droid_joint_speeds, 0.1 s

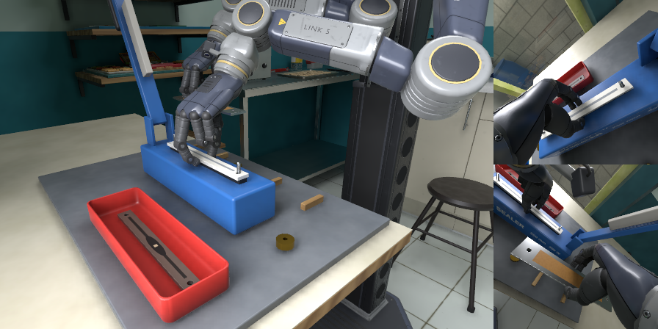R joints -82 58 112 132 -21 -76 -60, 374 -185 145, 0 -2 -100, 100 5 0, 37, tips 16 21 125, 24 72 125, 6 73 125, -10 43 56, -22 42 51. L joints 13 41 -71 90 5 -85 62, 503 -1 95, 1 1 -100, -100 -4 -1, 22, tips 14 -29 124, 24 -66 125, 7 -67 125, -10 -43 56, -22 -42 51. Torso joints 715. Base. Camera 773 451 286, -59 -72 -38, -77 64 -1

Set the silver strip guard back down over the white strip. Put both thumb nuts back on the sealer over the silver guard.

[0.00, 0.00, 0.00, 0.00, 0.00, 0.00, 0.00, 0.77, 0.000, 0.000, 0.000, 0.000, 0.000, 0.000, 0.000, 0.000, 0.000, 0.000, 0.000, 0.000, 0.000, 0.000, 0.000, 0.00, 0.00, 0.00, 0.01, 0.00, -0.01, 0.00, 0.65, 0.000, 0.023, 0.000, 0.000, -0.014, -0.001, 0.000, -0.011, 0.000, 0.005, 0.010, 0.026, -0.007, 0.006, 0.017, 0.000, 0.000, 0.000, 0.00]
